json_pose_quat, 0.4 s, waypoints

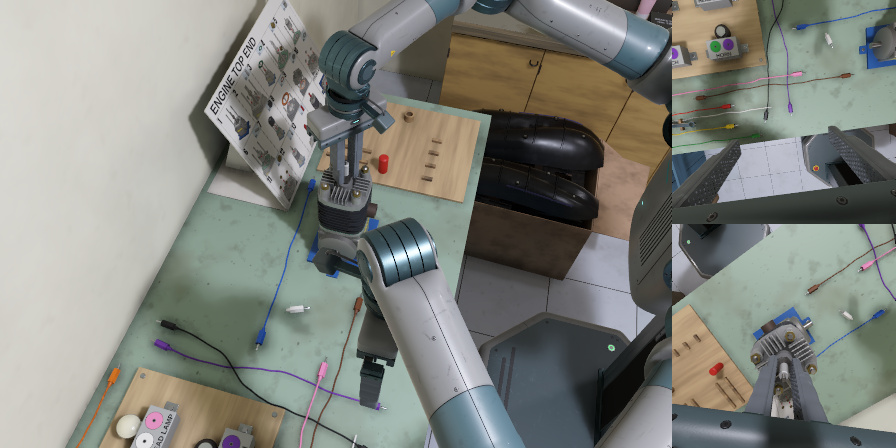R 657 28 1048, 0 0 -100, 66 75 0, 19. L 505 376 1100, 0 0 -100, 1 -100 0, 128. Base. Camera 466 737 1924, 16 -55 -82, -96 -29 0
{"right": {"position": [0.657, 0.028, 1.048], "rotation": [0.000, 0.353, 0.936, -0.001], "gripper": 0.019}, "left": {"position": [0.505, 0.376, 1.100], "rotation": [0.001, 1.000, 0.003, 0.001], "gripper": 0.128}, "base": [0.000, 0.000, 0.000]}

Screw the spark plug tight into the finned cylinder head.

{"right": {"position": [0.657, 0.027, 1.046], "rotation": [-0.001, 0.788, 0.616, -0.001], "gripper": 0.000}}
